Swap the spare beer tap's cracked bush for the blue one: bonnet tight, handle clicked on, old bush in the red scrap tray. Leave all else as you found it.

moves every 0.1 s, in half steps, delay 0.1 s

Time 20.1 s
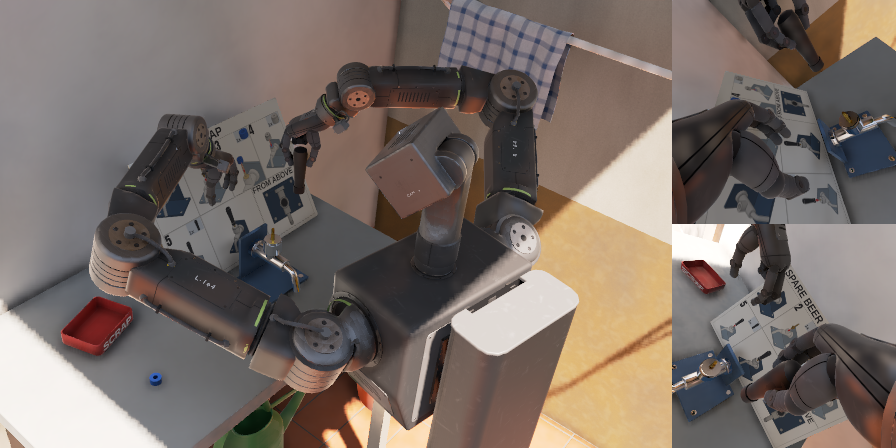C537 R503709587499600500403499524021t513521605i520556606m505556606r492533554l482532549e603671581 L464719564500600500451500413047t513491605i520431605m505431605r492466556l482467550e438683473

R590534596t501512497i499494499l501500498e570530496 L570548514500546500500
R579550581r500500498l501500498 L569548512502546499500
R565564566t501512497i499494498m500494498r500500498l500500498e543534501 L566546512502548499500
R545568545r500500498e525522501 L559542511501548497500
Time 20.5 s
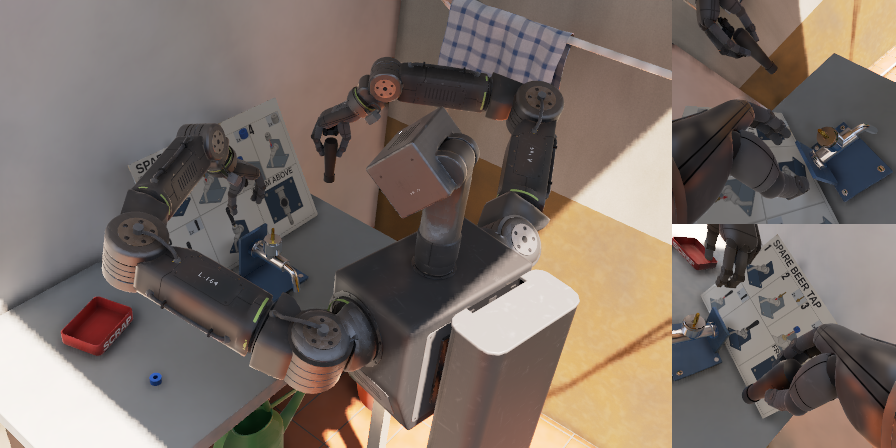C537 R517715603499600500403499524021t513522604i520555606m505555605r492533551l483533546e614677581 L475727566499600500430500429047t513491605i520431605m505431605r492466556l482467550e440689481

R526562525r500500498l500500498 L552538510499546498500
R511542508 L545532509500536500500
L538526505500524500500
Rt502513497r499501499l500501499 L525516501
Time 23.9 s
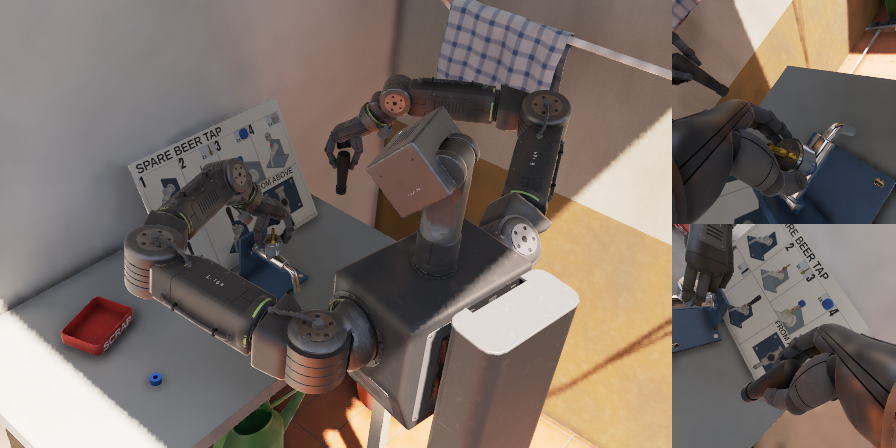C537 R522725608500600500403500524020t514522604i520556605m505555605r491535547l482535543e616679581 L486750569500600500413500451036t513485605i520436605m505436605r492466556l482467550e443701489

L501498497500470500500t500501500i500501500m500505500
L499498498500446500500t500494499i500503499m500502499
L498498496501418502500t502482496i499508498m500506498r500500498l500500498
L498498496501396502500t503472492i498513497m500510496
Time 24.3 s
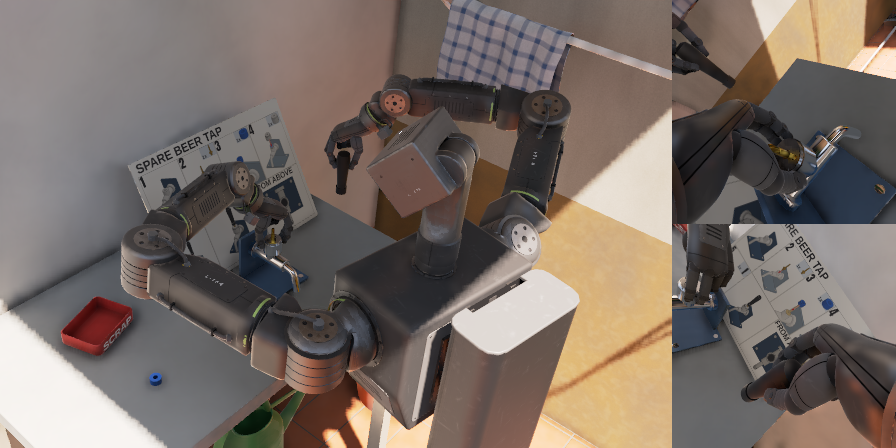C537 R522725608500600500403500524020t514522604i520556605m505555605r491535547l482535543e616679581 L486750569500600499425499434033t512484605i520438605m505439605r492466556l482467550e442697486

L500498496502384499500t505471490i498514497m500512496r500500497l501500498
L503498496502380499500i498515497l501499498e521428507
L501498497501376497500t505471490i498517496m499513496r500500498
L502498499502368499500r500500498l500500498
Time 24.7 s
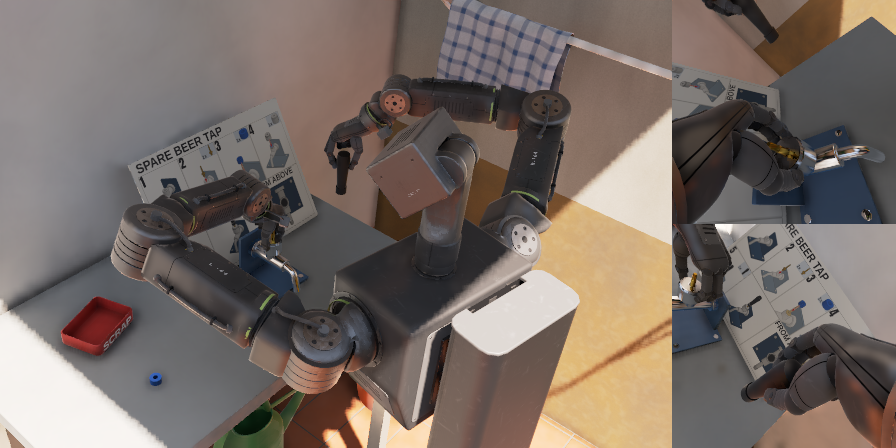C537 R522725607500600500403500524020t514522604i520556605m505555605r491535547l482535543e616679581 L486751569499600499481499402030t511481604i520438605m505439605r492466552l482467547e444684485

L500496500503360501500r500500498l500500498e550482564
L502496499503358501500e576466580
L502498499501358502500r500500498l500500498e607440589
L500498500499358503500e637424590
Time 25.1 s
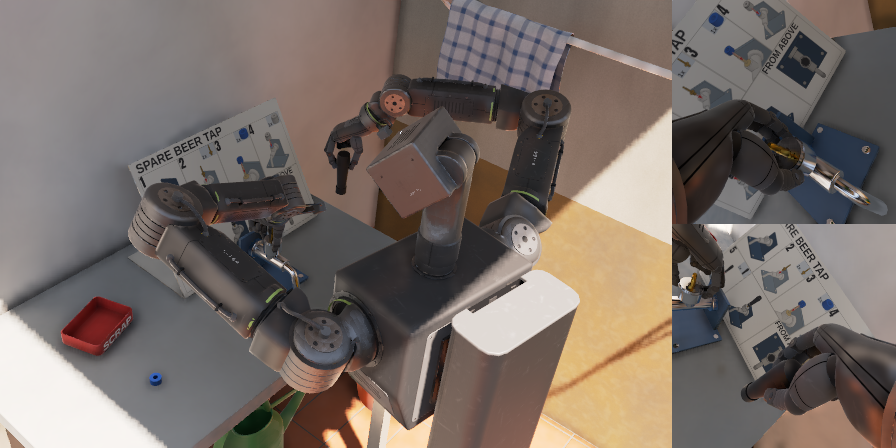C537 R522725607500600500403500524020t514522604i520556605m505555605r491535547l482535543e616679581 L486750569502600500557499418030t511483604i520439605m505441605r492467550l482466545e455678496

L498496501500356504500e636448584
L497498499498354505500t507470490i498515496r500499499l500499499e643464576
L499498498499376503500e628478559
L499496498499420503500
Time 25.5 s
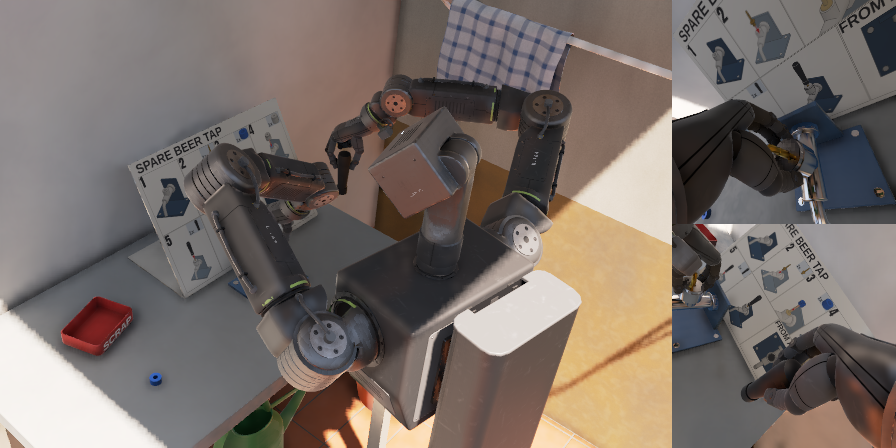C537 R523725607500600500403500524020t514522604i520556605m505555605r491535547l482535543e616679581 L486750569501600500599499486030t510484604i520440605m505441605r492466549l482466544e477670509

hold
L497498499500488500500t509469489m500511496r500499499l500499499
hold
hold
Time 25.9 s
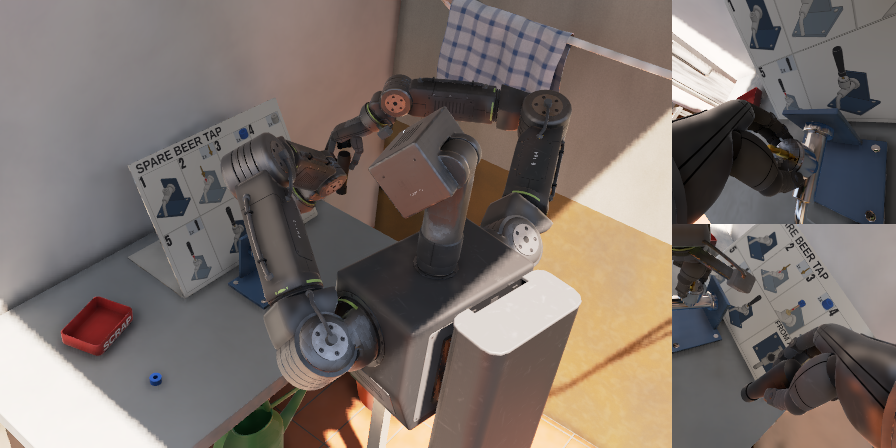C537 R522725608500600500403500524020t514522604i520556605m505555605r491535547l482535543e616679581 L486750568500600500599500511030t510484604i519440605m504441605r492465548l482465543e482669511

L499500498500500500500
Lm500510496r499499499
hold
hold
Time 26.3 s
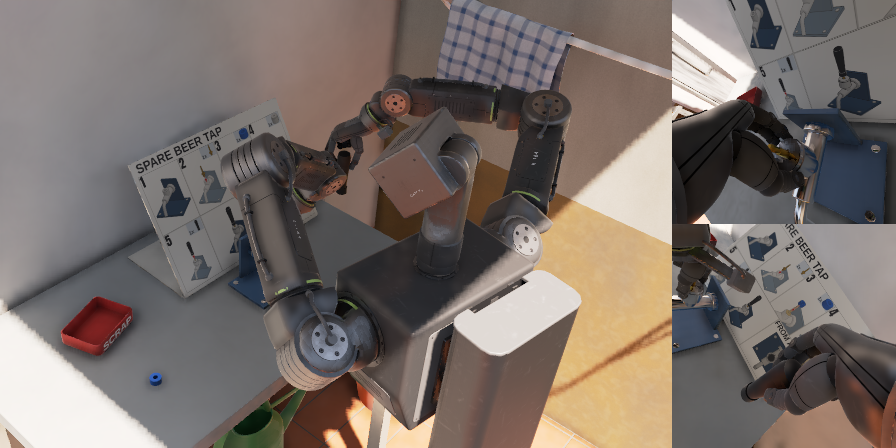C537 R522725607500600500403500524020t514522604i520556605m505555605r491535547l482535543e616679581 L486750568500600501599500511030t511484604i519440605m504442605r491464547l481465543e482669511

L498498501499502498500t507471491i499513497m501509497
L498498501497504499500t503487498i499506499m500504499
L498498501497506499500t500501500i500499500m499500500
L498498501498510501500m500499500
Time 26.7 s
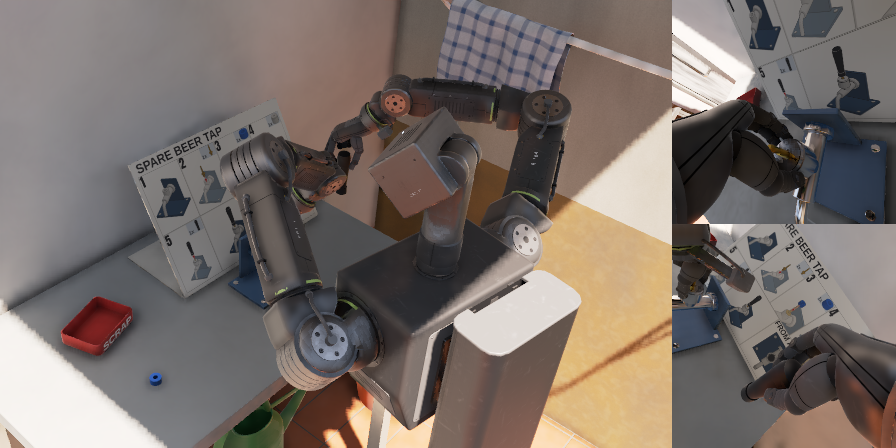C537 R522725607500600500403500524020t514522604i520556605m505555605r491535547l482535543e616679581 L486750569500600500600500509033t511486605i519440605m504441605r491464547l481465543e482669510

L500498500500528500500t501500500i500498500m500498500e470506490
L501498497500554500500t501500500i500497500m500497500e440514479
L500498496499588498500t501502500i500496500m500496500e416512462
L500498496499616498500t501502500i500496500m501495500r500501504l500501503
